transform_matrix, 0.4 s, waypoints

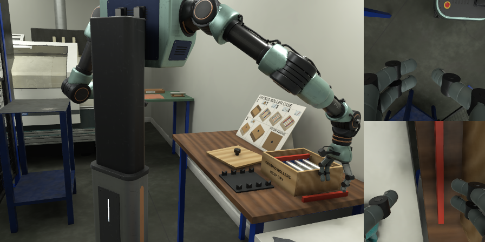R 292 -659 82, 0 0 -100, 67 74 0, 66, tips 0 -42 146, 12 41 147, -12 41 147. L 302 299 137, 0 0 -100, -100 0 0, 18, tips 0 18 145, 12 -17 147, -12 -17 147. Base. Camera -787 -681 525, 82 52 -24, 54 -84 3
right matrix: -0.740 0.673 0.000 0.292 0.673 0.740 0.000 -0.659 0.000 0.000 -1.000 0.082; gripper: 0.066; thumb: 0.000 -0.042 0.146; index: 0.012 0.041 0.147; middle: -0.012 0.041 0.147
left matrix: 0.002 -1.000 0.002 0.302 -1.000 -0.002 0.000 0.299 0.000 -0.002 -1.000 0.137; gripper: 0.018; thumb: 0.000 0.018 0.145; index: 0.012 -0.017 0.147; middle: -0.012 -0.017 0.147
base: 0.000 0.000 0.000

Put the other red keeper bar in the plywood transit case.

right matrix: -0.745 0.667 0.000 0.296 0.667 0.745 0.001 -0.656 0.001 0.001 -1.000 0.018
left matrix: 0.002 -1.000 0.001 0.303 -1.000 -0.002 0.000 0.299 0.000 -0.001 -1.000 0.137; thumb: 0.000 0.017 0.145
